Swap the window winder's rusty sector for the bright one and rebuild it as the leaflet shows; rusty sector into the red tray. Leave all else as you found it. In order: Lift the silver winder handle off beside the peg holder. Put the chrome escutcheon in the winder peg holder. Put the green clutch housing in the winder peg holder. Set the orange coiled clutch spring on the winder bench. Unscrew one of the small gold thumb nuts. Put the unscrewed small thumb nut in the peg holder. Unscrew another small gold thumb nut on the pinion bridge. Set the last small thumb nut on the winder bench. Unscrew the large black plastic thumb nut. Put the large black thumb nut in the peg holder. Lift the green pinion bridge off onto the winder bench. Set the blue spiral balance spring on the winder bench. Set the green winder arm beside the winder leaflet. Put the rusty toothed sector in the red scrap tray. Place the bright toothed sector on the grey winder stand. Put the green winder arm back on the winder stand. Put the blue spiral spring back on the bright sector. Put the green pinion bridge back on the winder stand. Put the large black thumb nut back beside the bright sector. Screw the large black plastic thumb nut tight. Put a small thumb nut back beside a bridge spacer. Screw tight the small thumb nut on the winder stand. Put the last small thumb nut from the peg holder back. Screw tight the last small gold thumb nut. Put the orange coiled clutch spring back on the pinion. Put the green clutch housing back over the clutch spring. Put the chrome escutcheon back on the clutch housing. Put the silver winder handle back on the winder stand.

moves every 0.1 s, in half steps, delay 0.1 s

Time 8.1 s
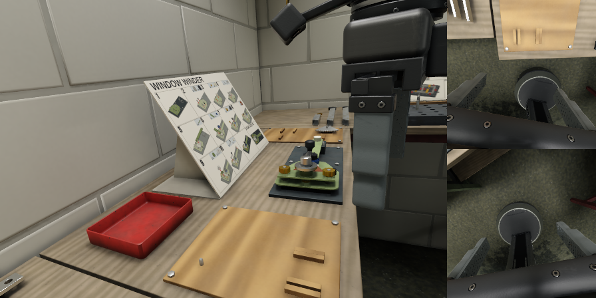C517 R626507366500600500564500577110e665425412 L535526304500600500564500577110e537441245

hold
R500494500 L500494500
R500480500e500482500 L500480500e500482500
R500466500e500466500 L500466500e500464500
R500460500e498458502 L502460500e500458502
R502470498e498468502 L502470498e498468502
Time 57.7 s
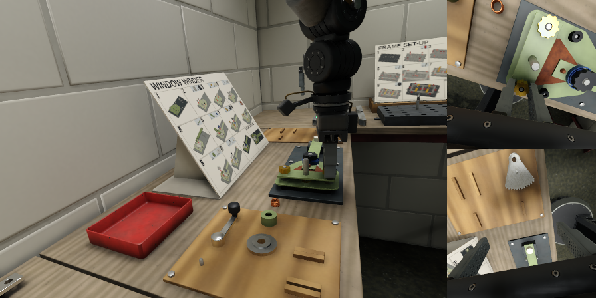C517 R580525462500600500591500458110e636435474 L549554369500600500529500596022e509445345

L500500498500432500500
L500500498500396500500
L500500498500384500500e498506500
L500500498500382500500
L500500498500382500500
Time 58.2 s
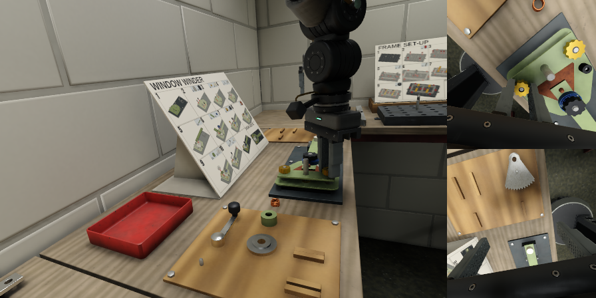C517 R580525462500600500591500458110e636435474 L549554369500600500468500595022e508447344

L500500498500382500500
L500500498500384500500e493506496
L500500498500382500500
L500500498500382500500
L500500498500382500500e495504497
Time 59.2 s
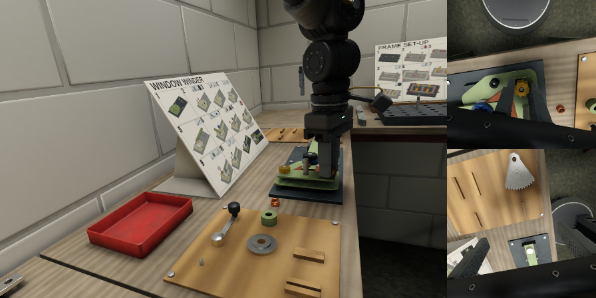C517 R580525462500600500591500458110e636435474 L549554369500600500434500425022e505451343

L500500498500382500500
L500500498500382500500e495506497
L500500498500380500500
L500500498500382500500
L500500500500382500500
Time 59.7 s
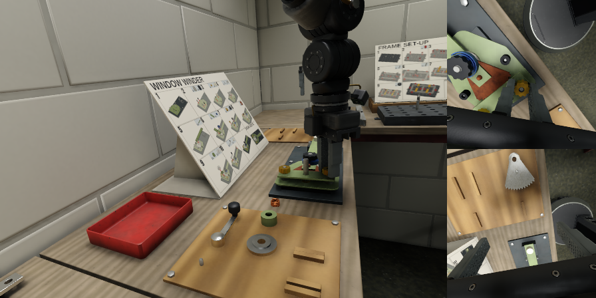C517 R580525462500600500591500458110e636435474 L549554369500600500532500405022e504453342

L500500500500382500500e498504500
L500500500500382500500
L500500500500384502500
L500500500500406500500
L500500500500452500500
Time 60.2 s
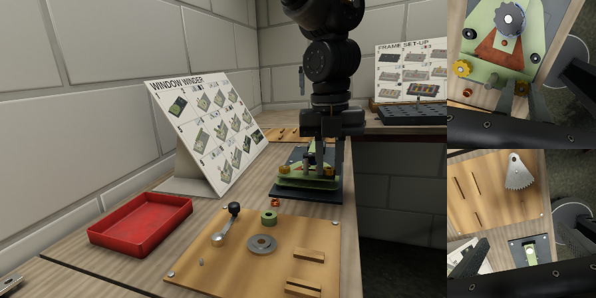C517 R580525462500600500591500458110e636435474 L549554369500600500598500480022e503455342

hold
hold
L500500500500500500510
hold
hold
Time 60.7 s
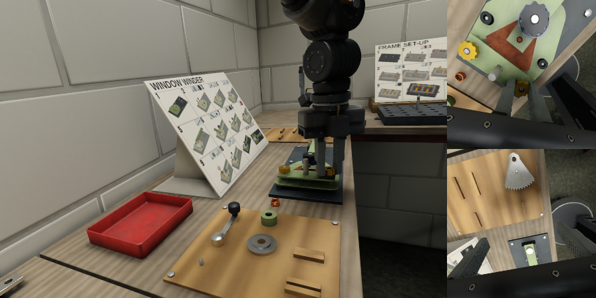C517 R580525462500600500591500458110e636435474 L549554369500600500600500501026e503456342

hold
L500500498500508500500
L500500498500548500500e505490503
L500500500500594500500
L500498500500618500500
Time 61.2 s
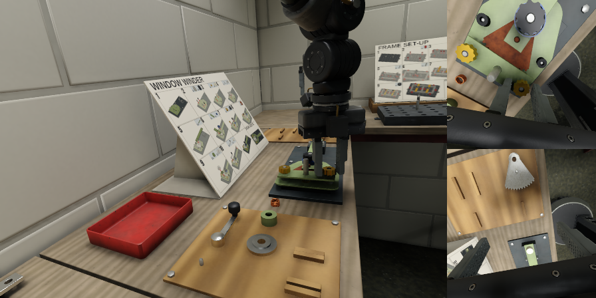C517 R580525462500600500591500458110e636435474 L549554369500600500599500488032e503456342

L500498500500622500500
L500500500500624500500e502490500
L500500500500624500500
L500500500500622500500
L500498500500624500500e505488503
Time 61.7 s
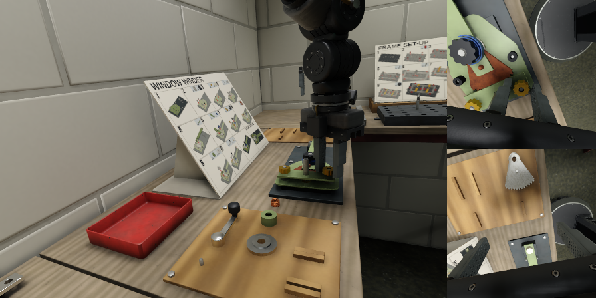C517 R580525462500600500591500458110e636435474 L549554369500600500537500407032e504453342

L500500500500624500500
L500500500500624500500
L500500498500622500500e502490500
L500500498500622500500
L500500500500624500500
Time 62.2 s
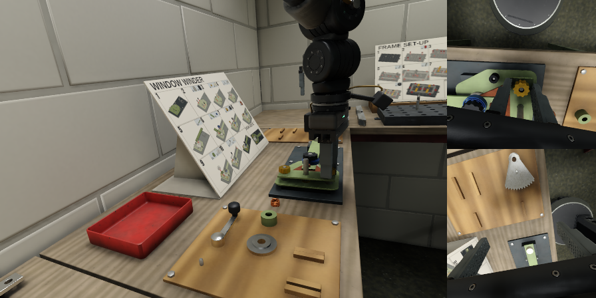C517 R580525462500600500591500458110e636435474 L549554369500600500434500425032e505451343

L500500500500624500500e505490503
L500500500500622500500
L500500498500624500500e507486504
L500500500500624498500
L500498500500624498500
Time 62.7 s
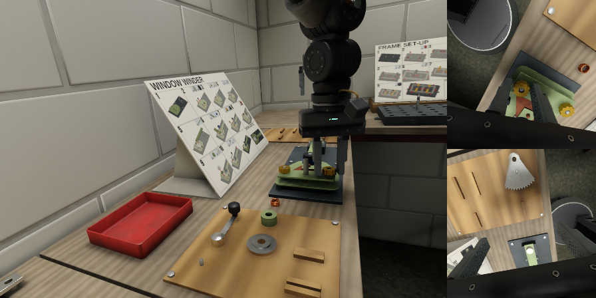C517 R580525462500600500591500458110e636435474 L549554369500600500403500525032e507449344

L500498500500624500500
L500500498500616500500e507486504
L500500500500574500500
L500500500500530500500
hold
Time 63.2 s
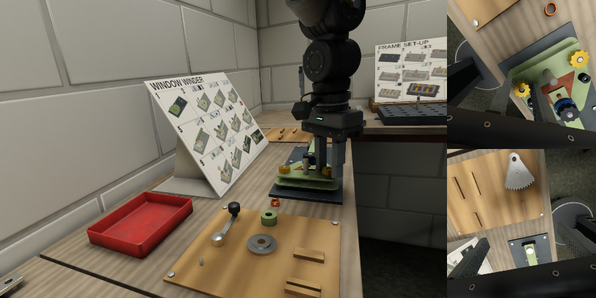C517 R580525462500600500591500458110e636435474 L549554369500600500466500594032e508446344

hold
L500500500500500500468
hold
hold
hold
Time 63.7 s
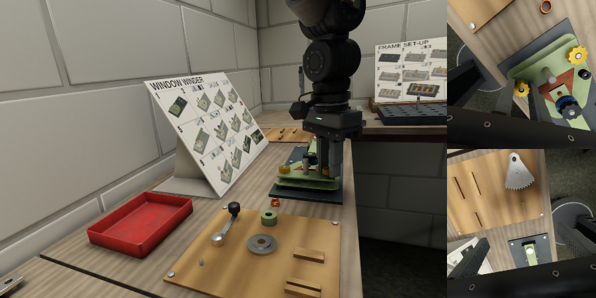C517 R580525462500600500591500458110e636435474 L549554369500600500469500595023e508446344

L500500498500492500500
L500500498500454500500
L500498498500414500500
L500498498500390500500
L500498498500386500500e495504497
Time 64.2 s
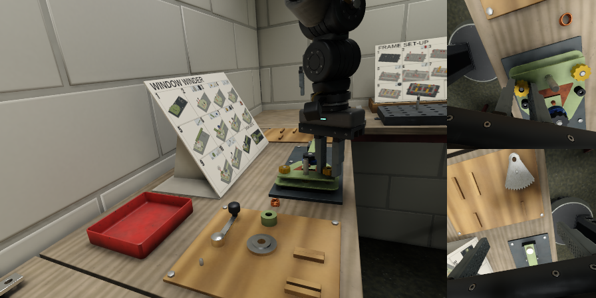C517 R580525462500600500591500458110e636435474 L549554369500600500434500575022e507447344

L500498498500386500500
L500498498500388500500
L500498498500386500500
L500498500500386500500e495502497
L500498500500386500500
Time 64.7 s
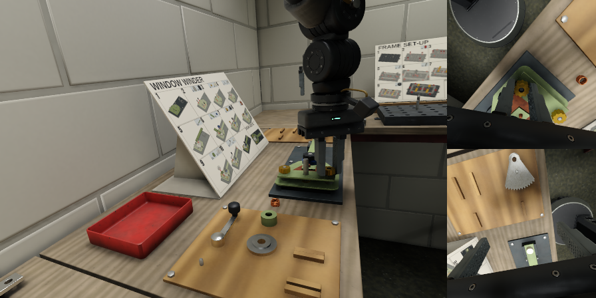C517 R580525462500600500591500458110e636435474 L549554369500600500402500483022e506450343

L500498498500386500500
L500498498500386500500
L500498498500386500500e495504497
L500498498500388500500
L498496498500386500500
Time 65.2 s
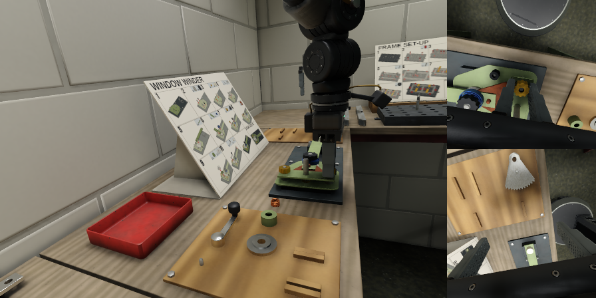C517 R580525462500600500591500458110e636435474 L549554369500600500463500407022e505452342

L498496498500386500500e498504498
L498496498500388500500
L498496498500386500500
L498496498500384500500e497504497
L500496498500386500500
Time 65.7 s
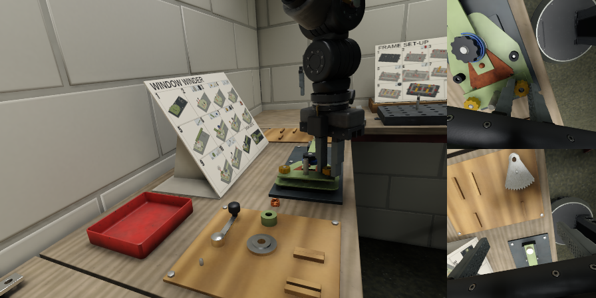C517 R580525462500600500591500458110e636435474 L549554369500600500559500419022e504454342

L500498498500394500500
L500500498500432500500
L500500498498472500500
hold
hold
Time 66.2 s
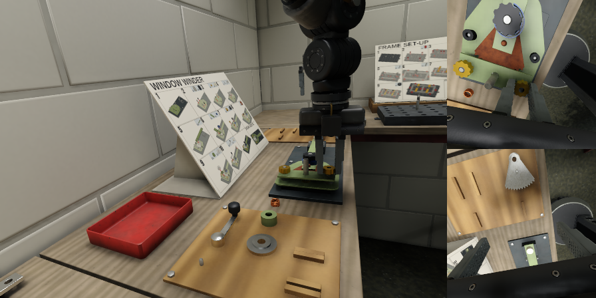C517 R580525462500600500591500458110e636435474 L549553369500600500595500468022e503455342

L500482500
L498462498500502500500
L489442487500514500500e496442474
L476436472500532500500
L454462451500556500500
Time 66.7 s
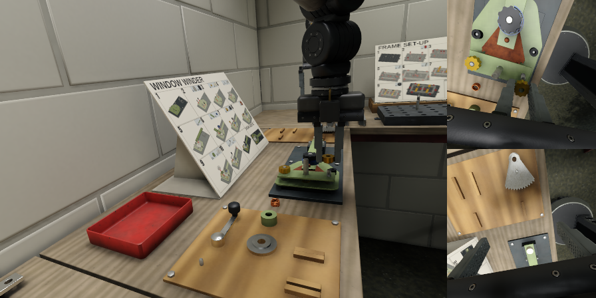C517 R580525462500600500591500458110e636435474 L547545367500600500592500462022e503449339

L435498432500576500500
L427522424500586500500
L427528422500588500500
L431528425500588500500e451526399
L433528425500588500500e460524397
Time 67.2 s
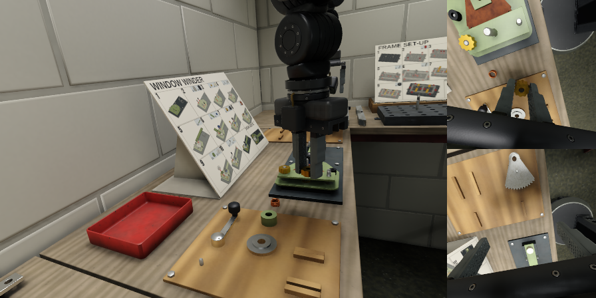C517 R580525462500600500591500458110e636435474 L531546349500600501547500412022e491448318

L431528425500588502500
L429528423500588502500
L429528425500588500500
L430528427500588500500
L432530427500586500500e497524393
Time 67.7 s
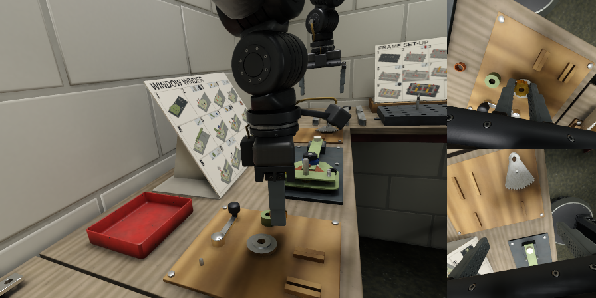C517 R580525462500600500591500458110e636435474 L513553330501600500471501404022e483455289

L439530433500580502500
L456530451500558502500
L474530470500536500500
L488526489500516500500
L497518497
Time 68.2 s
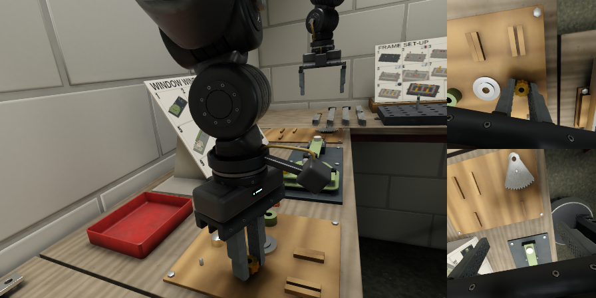C517 R580525462500600500591500458110e636435474 L502561317501600500427501431022e483462268

L500510502
hold
hold
L500500500
hold
L500500500500500500511
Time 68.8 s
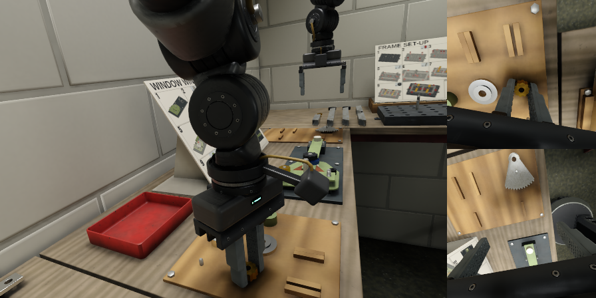C517 R580525462500600500591500458110e636435474 L502563317500600500427500432022e483463268

hold
hold
hold
hold
hold
L500482500
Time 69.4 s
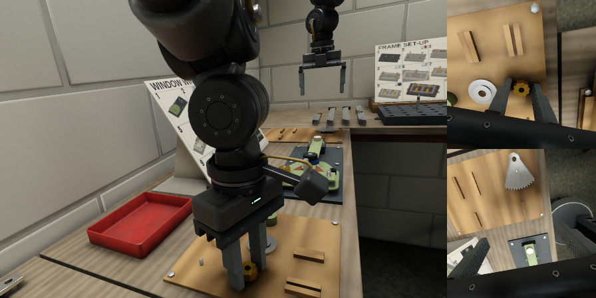C517 R580525462500600500591500458110e636435474 L501563317500600500427500432033e483463268

L502462500500502500500
L506436510500512500500
L513424523500528500500
L522438548500554500500e504448556
L529464570500578500500
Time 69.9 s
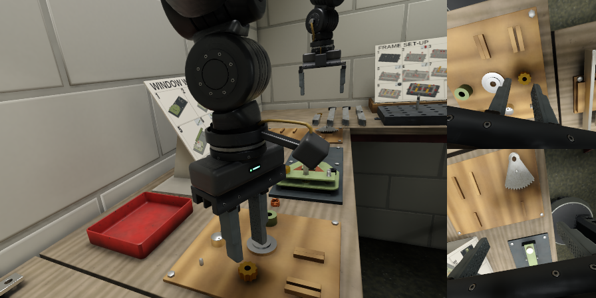C517 R580525462500600500591500458110e636435474 L503552319500600500421500439033e484456268

L535484580498590500500
L537490582498592500500
L537492580500592500500e509486598
L537492580502592498500e516484594
L538492578500592498500
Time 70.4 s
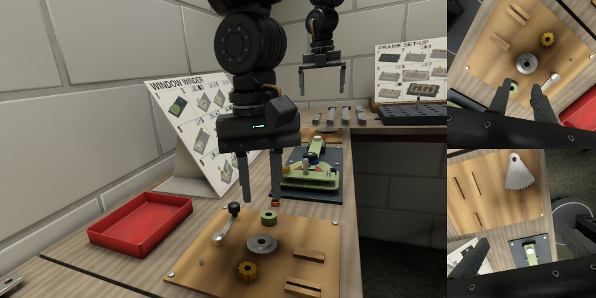C517 R580525462500600500591500458110e636435474 L511546338500600499401500510033e484450292

L535492580500590500500
L535494580500590500500
L535494580502590500500
L536492578500592498500
L538492578500592498500e538484576
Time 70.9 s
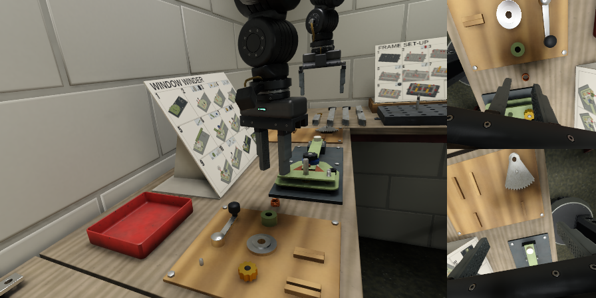C517 R580525462500600500591500458110e636435474 L520545359500600499439500579033e490447315

L537500580500592500500
L532512575502586500500
L524532550502558500500
L509550523502528500500
L501552504500508500500
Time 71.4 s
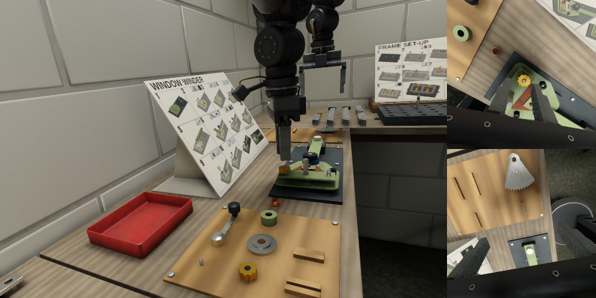C517 R580525462500600500591500458110e636435474 L528546378500600500508500600033e499447333

L498538498
L500518498
hold
L500500500
hold
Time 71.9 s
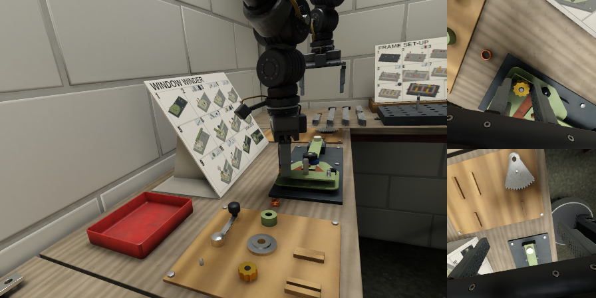C517 R580525462500600500591500458110e636435474 L529555378500600500511500599033e499454336

hold
hold
L500500500500500500467
hold
hold
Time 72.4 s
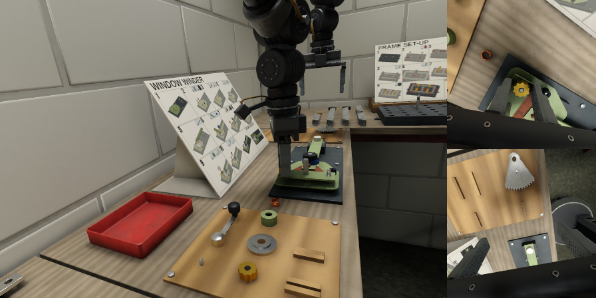C517 R580525462500600500591500458110e636435474 L528555378500600500511500599033e499454336

hold
hold
L500498500500452500500
L500498500500404500500
L502498500500380500500
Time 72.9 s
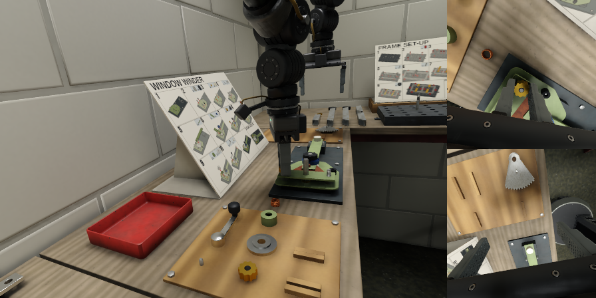C517 R580525462500600500591500458110e636435474 L528555378500600500501500600022e499454335

L502498500502380500500e493518494
L502498500502380500500
L502498500500378500500
L502498500500378500500
L502498500500378502500e502494502
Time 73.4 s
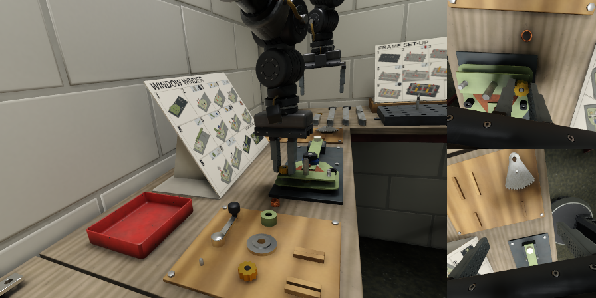C517 R580525462500600500591500458110e636435474 L528555378500600500412500548022e497460334

L502498500500378502500e505486505
L502498500500378502500
L502498500500380502500e502502502
L502498500500378502500e502492502
L502498500500378502500
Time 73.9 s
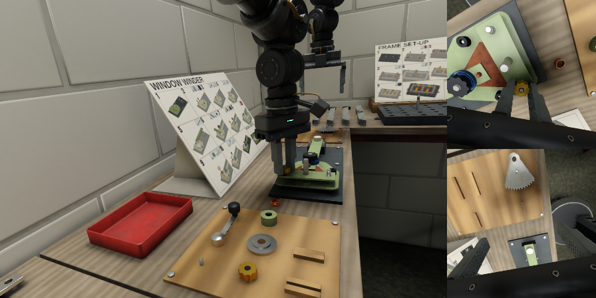C517 R580525462500600500591500458110e636435474 L528555378500600500416500446022e497460334

L502498500500380502500e502502502
L502498500500378500500e503492503
L502498500500378500500
L502498500500378500500e500508500
L502498500500380500500e503494503
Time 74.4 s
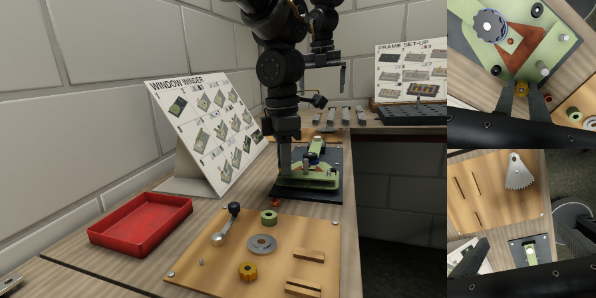C517 R580525462500600500591500458110e636435474 L528555378500600500509500400022e497460334

L502498500500380500500
L502498500500378500500e500502500
L502498500500378500500e505494505
L502498500500378500500e505494505
L502498500500380500500
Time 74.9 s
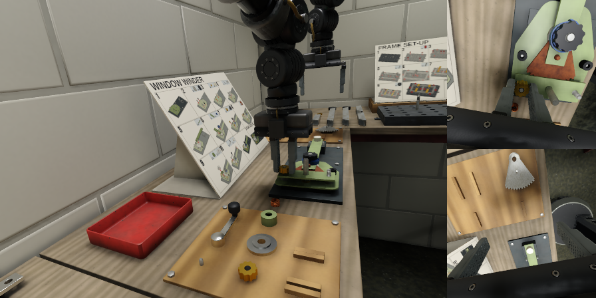C517 R580525462500600500591500458110e636435474 L528555378500600500592500461022e497459334

L502498500500386500500e500510500
L502498500500428500500
L502498500500472500500
hold
hold
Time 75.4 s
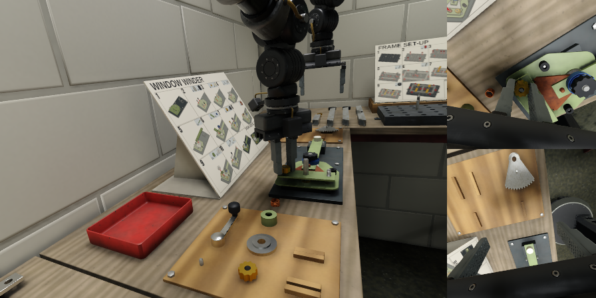C517 R580525462500600500591500458110e636435474 L528555378500600500594500535022e496460333

L502498500500500500510
hold
hold
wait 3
L500500500498508500500
L498500500498548500500
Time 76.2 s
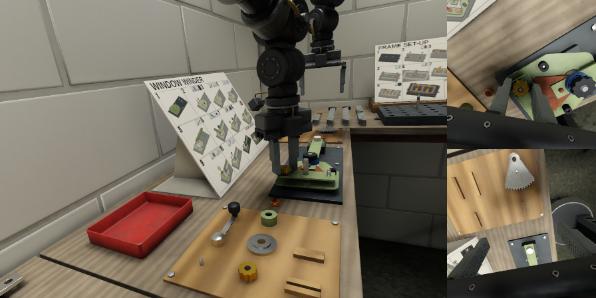C517 R580525462500600500591500458110e636435474 L529554379500600500594500535032e496460333

L498500500500590500500
L500500500500612500500
L500500498500616500500e507478506
L500500500500616500500
L500500500500618500500
